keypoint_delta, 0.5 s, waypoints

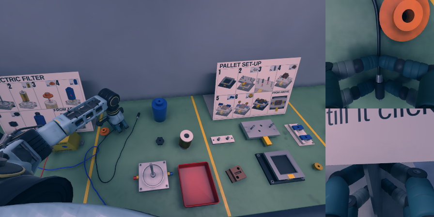R 732 355 -230, 98 2 -21, -19 52 -83, 0, tips 19 -8 130, 19 4 131, -19 7 131, -19 -5 131. L -238 670 399, -5 100 -5, -73 0 68, 0, tips 19 5 111, 19 -7 111, -19 -14 108, -19 14 108. Base. Camera 663, 0 79 62, 100 0 0

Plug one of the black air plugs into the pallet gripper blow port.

R500500500499498500499498500t500524485i500476485m500467477r500530478 L500502500500500498500500498t500493494i500511492m500508496r500492496 B500500500
